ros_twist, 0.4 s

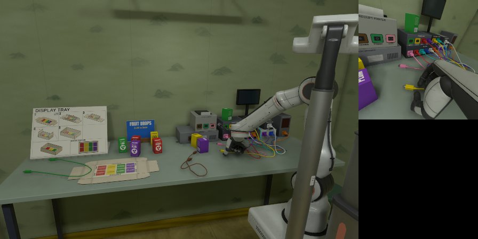R 593 107 820, 36 22 -91, 63 -77 6, 8, tips 25 46 155, 26 88 156, 9 62 102, -14 57 92, -31 56 83. Base. Camera -563 670 1391, 94 -21 -27, -21 -98 1

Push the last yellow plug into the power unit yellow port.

twist: {linear: {x: 0.017, y: 0.008, z: 0.000}, angular: {x: 0.01, y: -0.01, z: -0.23}}
gripper: {position: 0.010}
thumb: {thumb_x: -0.002, thumb_y: -0.004, thumb_z: 0.001}
index: {index_x: 0.000, index_y: 0.000, index_z: 0.000}
middle: {middle_x: 0.000, middle_y: 0.000, middle_z: 0.000}
ring: {ring_x: 0.001, ring_y: -0.001, ring_z: 0.002}
little: {little_x: 0.001, little_y: -0.001, little_z: 0.003}
cmd_vel: {linear: {x: 0.000, y: 0.000}, angular: {z: 0.000}}
